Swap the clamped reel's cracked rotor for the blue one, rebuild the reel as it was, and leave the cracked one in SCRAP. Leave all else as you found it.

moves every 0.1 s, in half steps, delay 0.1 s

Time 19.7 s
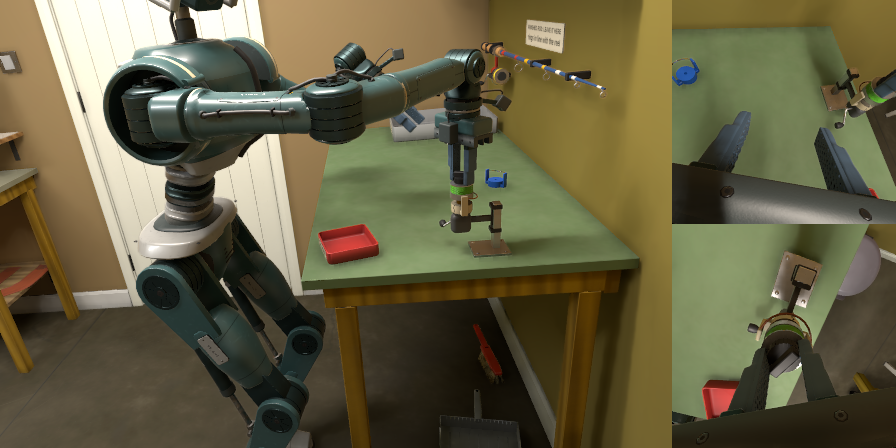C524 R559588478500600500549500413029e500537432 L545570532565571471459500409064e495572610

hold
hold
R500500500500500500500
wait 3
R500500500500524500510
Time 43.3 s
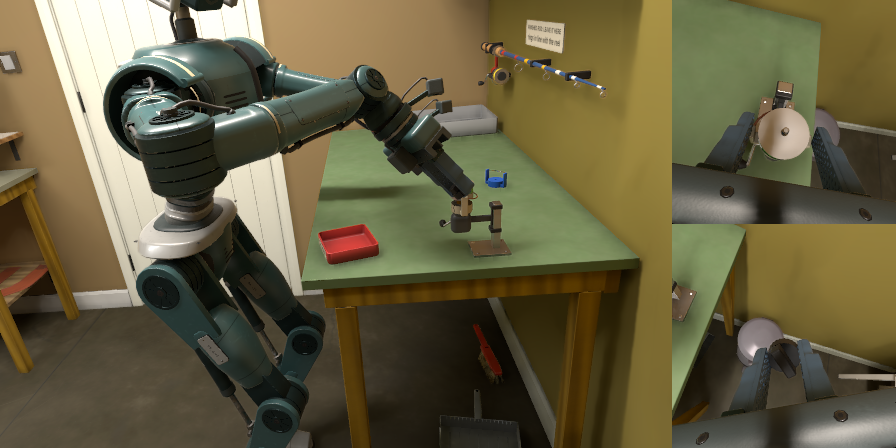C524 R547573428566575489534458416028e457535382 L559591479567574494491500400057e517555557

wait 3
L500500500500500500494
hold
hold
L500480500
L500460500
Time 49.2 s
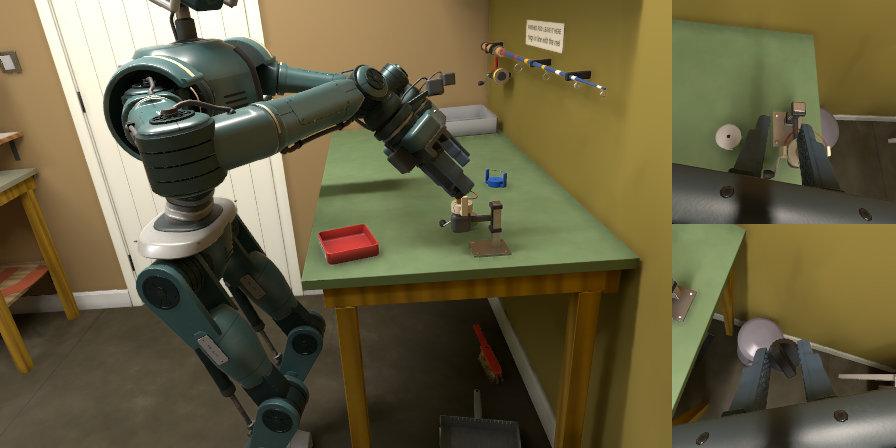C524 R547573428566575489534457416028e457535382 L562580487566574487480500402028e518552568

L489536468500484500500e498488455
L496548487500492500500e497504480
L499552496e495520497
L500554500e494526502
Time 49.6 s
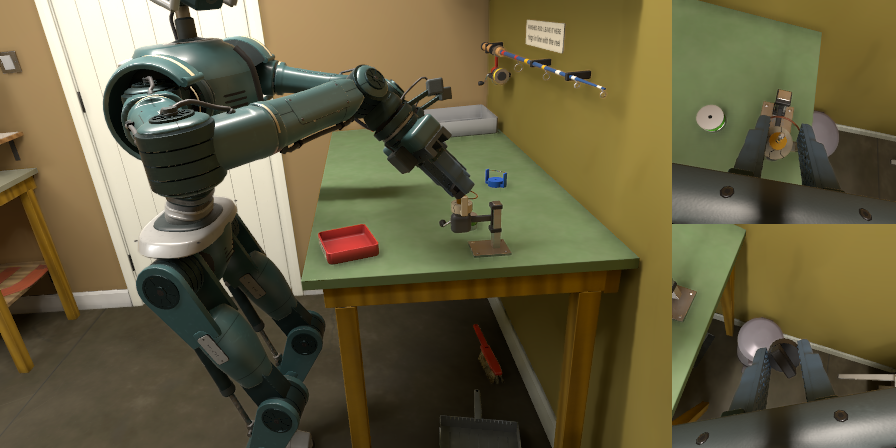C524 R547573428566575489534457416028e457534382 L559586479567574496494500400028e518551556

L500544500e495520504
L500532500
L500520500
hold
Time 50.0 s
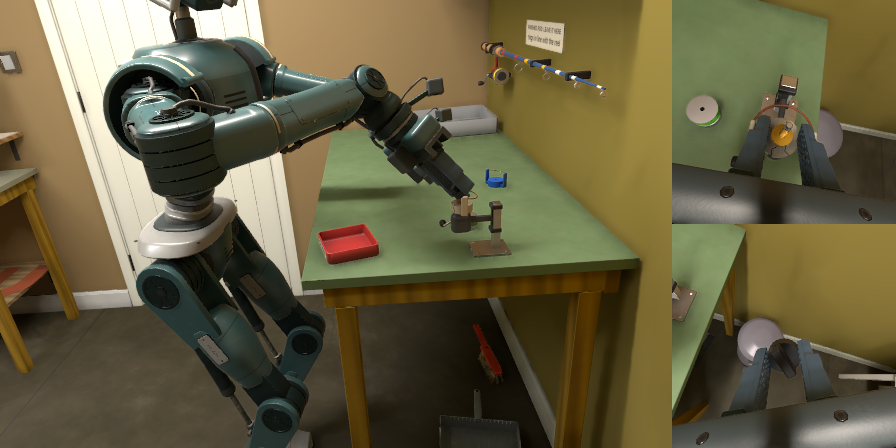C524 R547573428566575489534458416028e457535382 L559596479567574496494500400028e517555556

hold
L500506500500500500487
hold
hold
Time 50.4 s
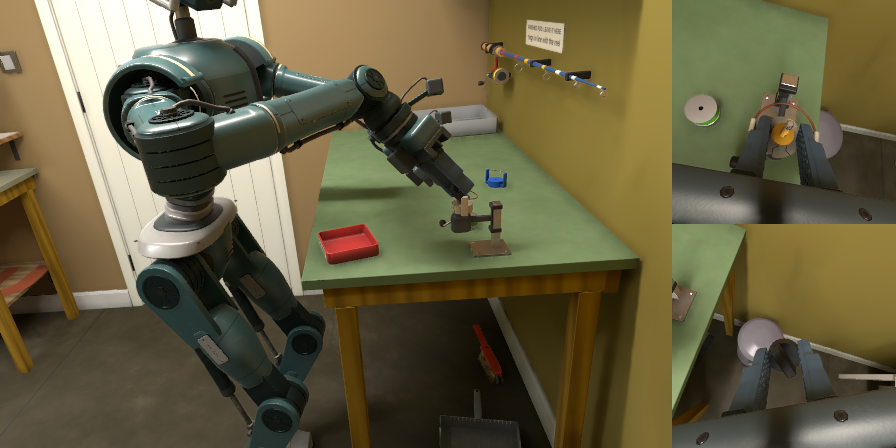C524 R547573428566575489534458416028e457535382 L559597479567574496495500400022e517556556

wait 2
L500500500501500502493
hold
L500500500500500500500
hold
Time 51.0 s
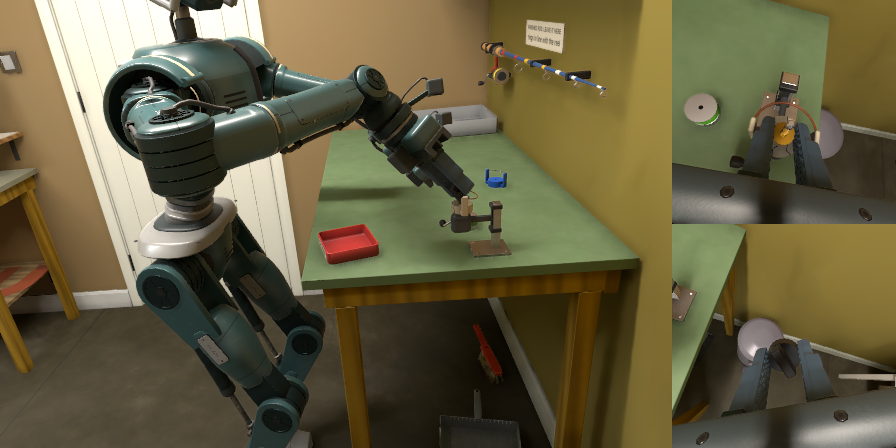C524 R547573428566575489534458416028e457535382 L559597479567574497495500400020e517556556

hold
L500488500
L500470500
L500452500
L500442500
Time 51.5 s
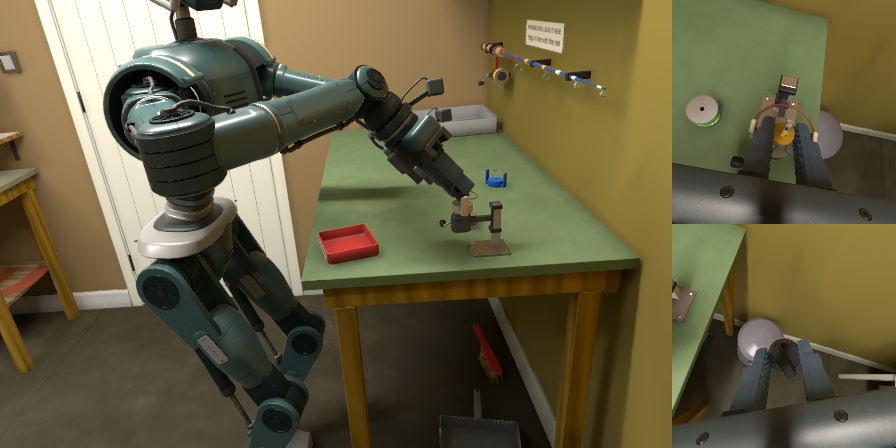C524 R547573428566575489534458416028e457535382 L559594479567574496494500400020e517555556

L501438502
L501438502
L497450513500506500500
L492468529500518500500
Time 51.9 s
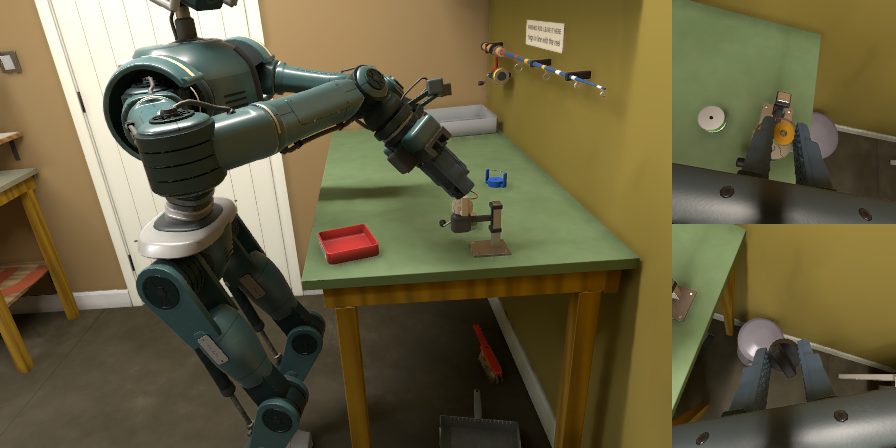C524 R547573428566575489534458416028e457535382 L559582479567574496494500400020e518549556

L488486547500528500500
L485498558500534500500
L482512563500536500500
L481522566500538500500
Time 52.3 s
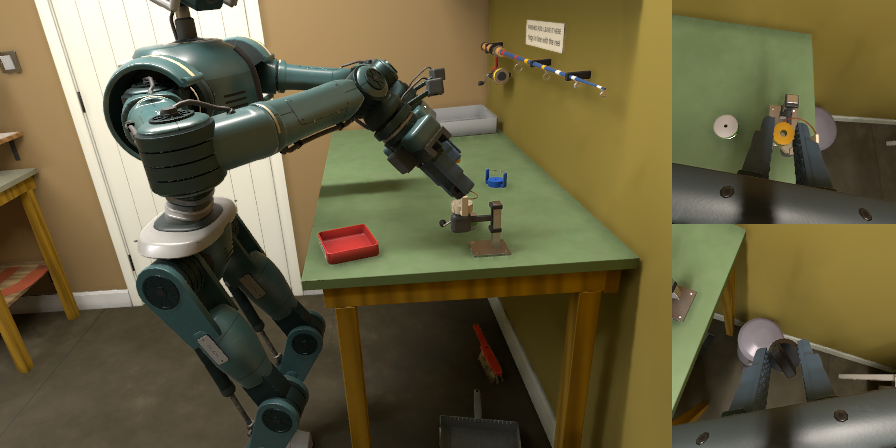C524 R547573428566575489534458416028e457535382 L557577488565574485477500403020e519548571

L481536566500538500500
L480554564501538502500
L484574552501532502500
L489592543500524500500
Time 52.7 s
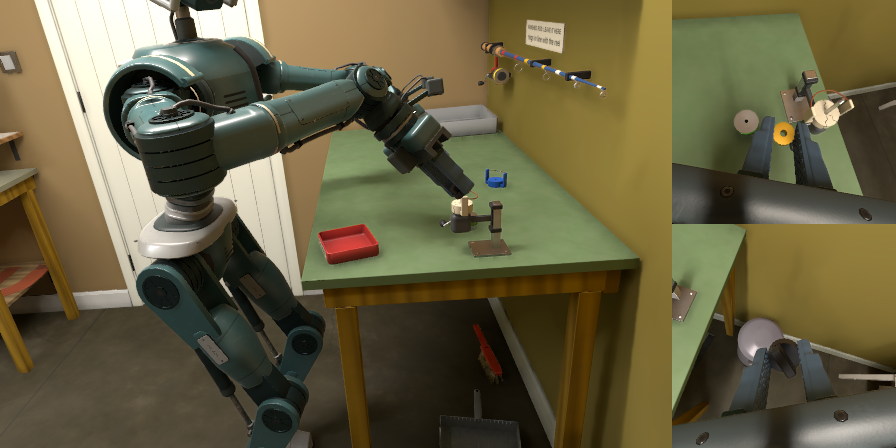C524 R547573428566575489534458416028e457535382 L553585501559574467452500413020e513551594

L493602527500514500500e469536538
L497606511500508500500e479538514
L499604504e483544499
L500598500e485546492
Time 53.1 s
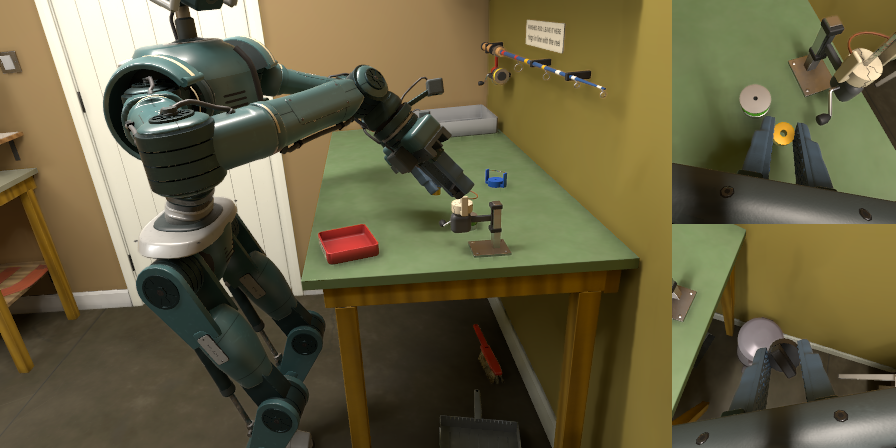C524 R547573428566575489534458416028e457535382 L551605508554574460441500419020e507559603

L500578500e489536491
L500556500
L500534500
L500524500500500500510
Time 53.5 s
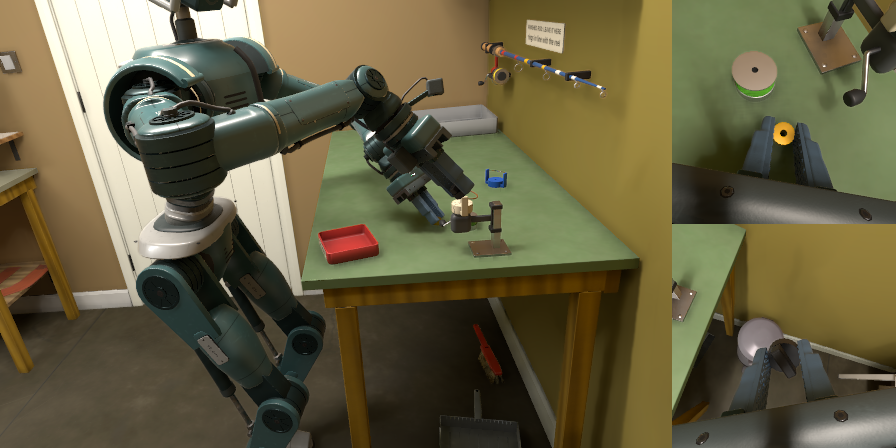C524 R547573428566575489534458416028e457535382 L551622508554574460441500420020e504567601

L500514500500500500508
hold
hold
hold
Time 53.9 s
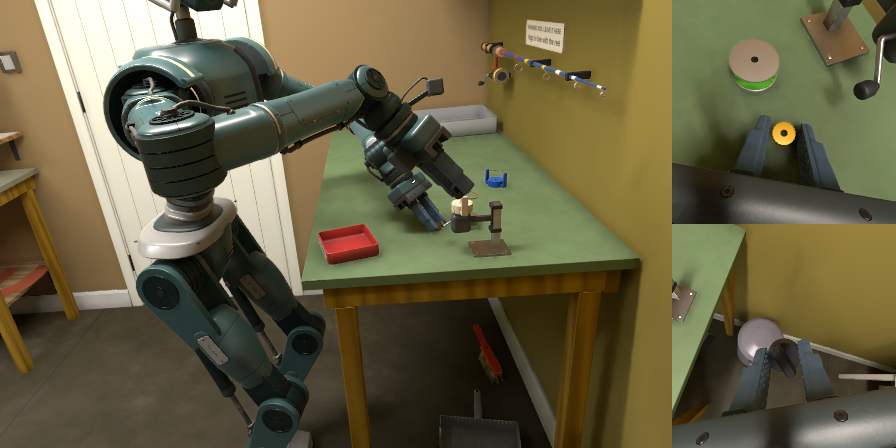C524 R547573428566575489534458416028e457535382 L551625508554574460441500420028e503569601

hold
L500478500
L500454500
L500422500
L500404500500500500540e517452508
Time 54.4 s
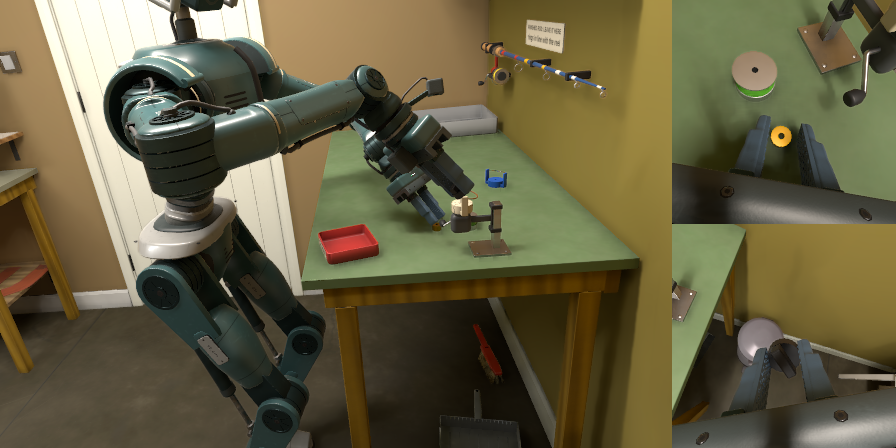C524 R547573428566575489534458416028e457535382 L551619508554574460441500420028e504567602

L501392498500498500540e520446505
L504388491500494500540e523448494
L508392475500486500537e532456466
L511400457500478500500
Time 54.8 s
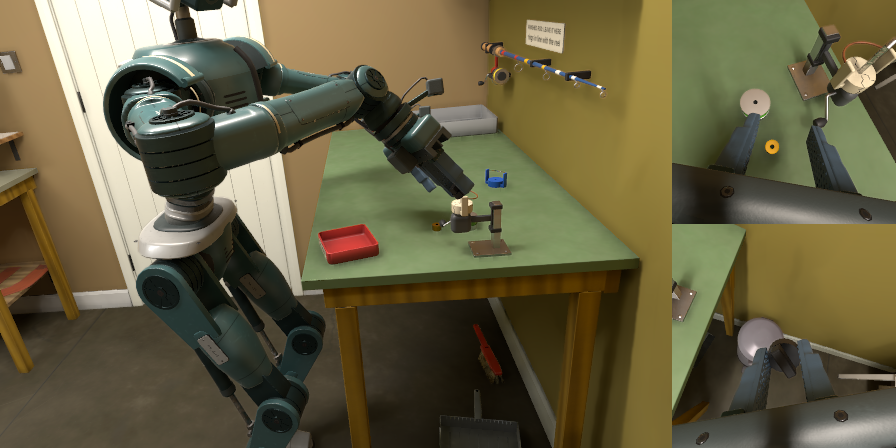C524 R547573428566575489534457416028e457535382 L551596507555574462443500418052e508557602

L515424444500468500500
L519448434500462500500
L522468429500460500500
L520482430500460500500
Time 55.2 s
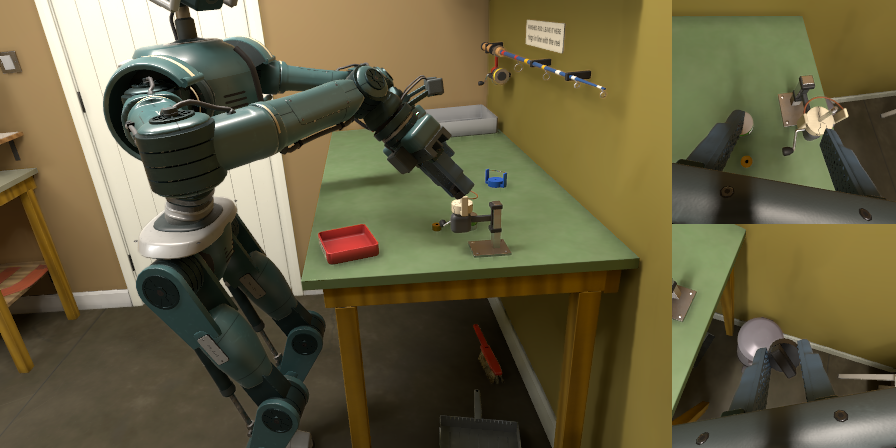C524 R547573428565575489534458416028e457535382 L555582495562574475464500407075e516551585

L518494433500460500500
L516506439500464500500
L513528457500474500500
L508546475499486498500
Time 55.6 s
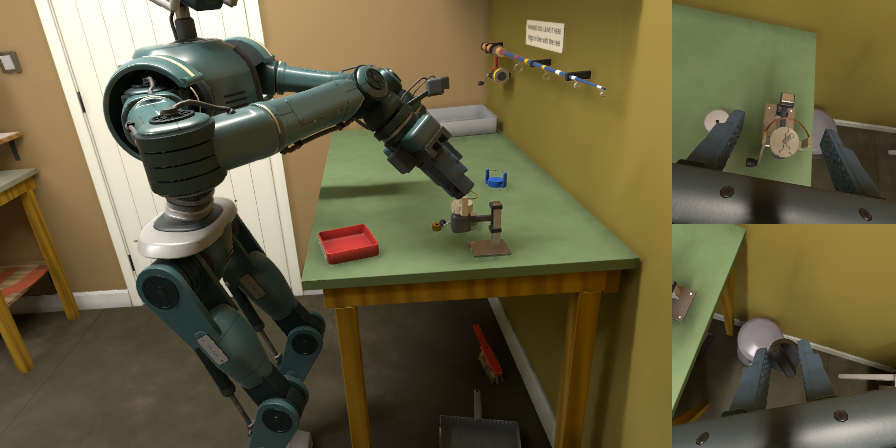C524 R547573428566575489534458416028e457535382 L559582481566575493490500400075e519550561

L502554493499494498500
L499550498
L500538500
L500526500
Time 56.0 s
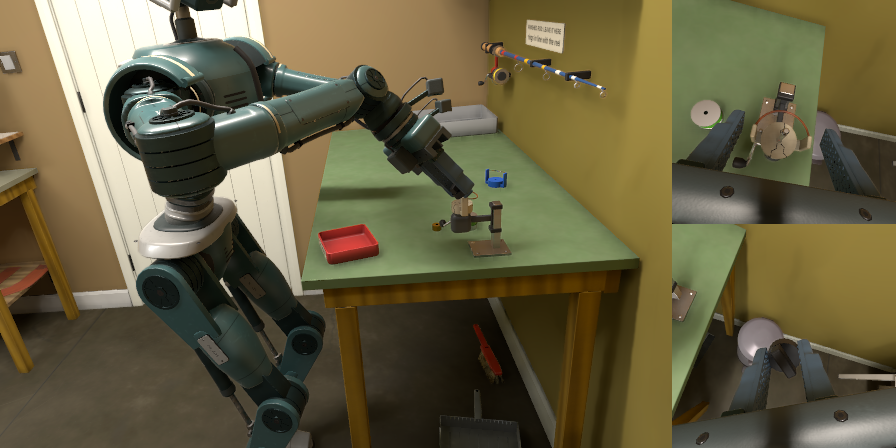C524 R547573428566575489534458416028e457535382 L559592479567574496495500400075e517554556

hold
hold
L500500500
L500500500500500500482
hold
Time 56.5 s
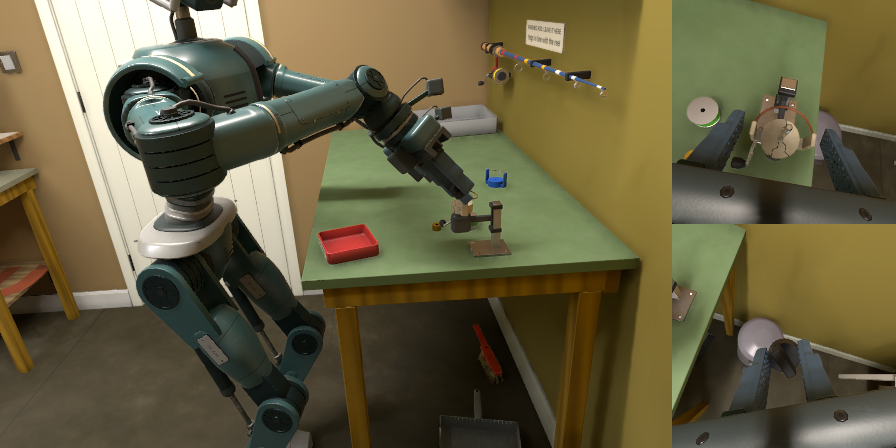C524 R547573428566575489534458416028e457535382 L559594479567574496494500400075e517556556

hold
hold
hold
hold
L500500500500500500495
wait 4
L500480500
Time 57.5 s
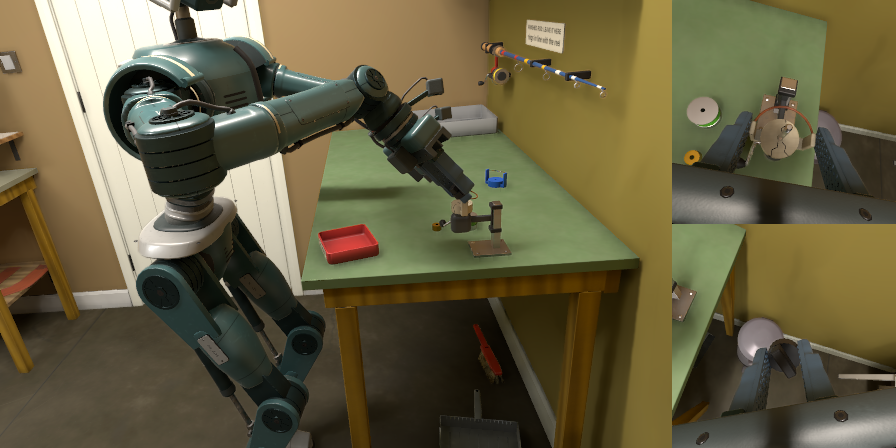C524 R547573428566575489534458416028e457535382 L559594479567574496495500400061e517556556

L500460500
L500442500
L500438500
L500436500
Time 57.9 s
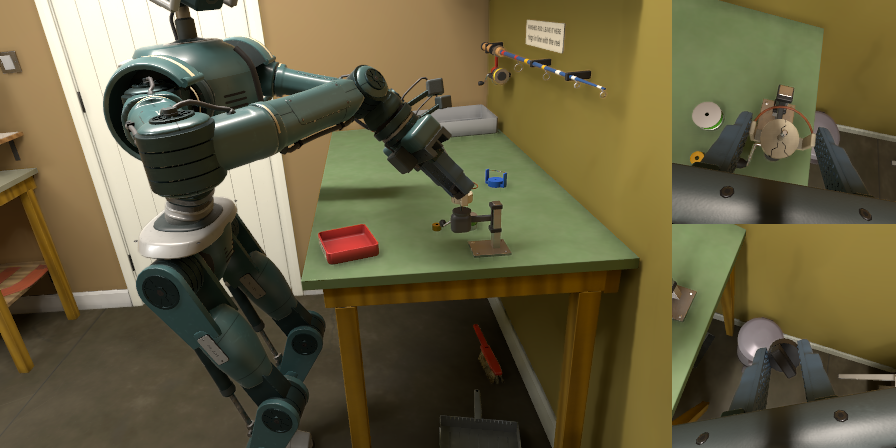C524 R547573428566575489534458416028e457535382 L559587479567574496494500400061e517553556

L498436499e508452500
L494442500500504500500e509442504
L484450502500508500500e507454510
L463474508501518502500
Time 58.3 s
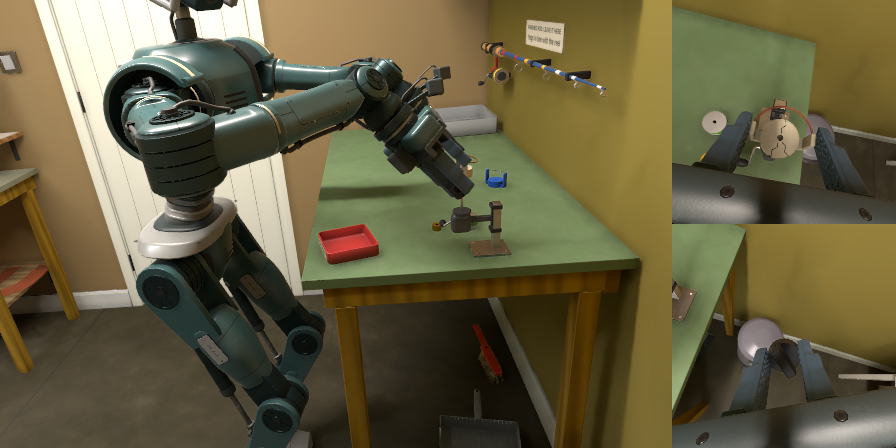C524 R547573428566575489534458416028e457535382 L559574479567574496494500400061e519543556

L443494512500530500500
L429506514500536500500
R500500500 L423506513500538500500
L420508512502538499500
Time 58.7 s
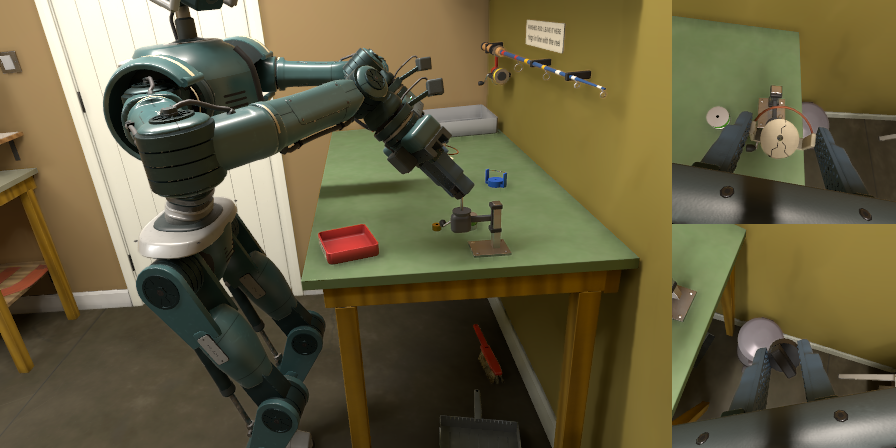C524 R547573428566575489534458416028e457535382 L548571481565574483475500403061e520542564

L421508514502540499500
L421510514501540502500
L421510514501538502500
L419516514501538502500
